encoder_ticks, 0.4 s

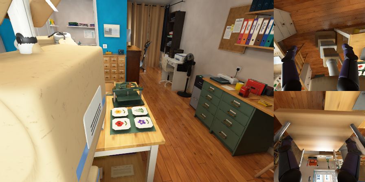R joints 117 63 -119 91 -76 32 -67, 370 -395 1087, -3 37 -93, -99 -10 0, 126, tips 0 -81 142, 0 81 142. L joints 124 10 -104 90 -83 33 -102, 389 127 1183, 0 0 -100, 0 -100 0, 126, tips 0 75 146, 0 -74 147. Torso joints 616. Base. Camera -212 332 1464, -7 -91 -41, -100 6 5
3382,2762,692,3083,1181,2412,1285,126,0,-81,142,0,81,142,3457,2165,863,3070,1107,2423,883,126,0,75,146,0,-74,147,616,0,0,2048

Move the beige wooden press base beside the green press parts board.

3461,2739,658,3061,1183,2441,1403,126,0,-58,150,0,47,151,3455,2165,863,3072,1108,2421,884,126,0,75,146,0,-74,147,617,0,0,2048
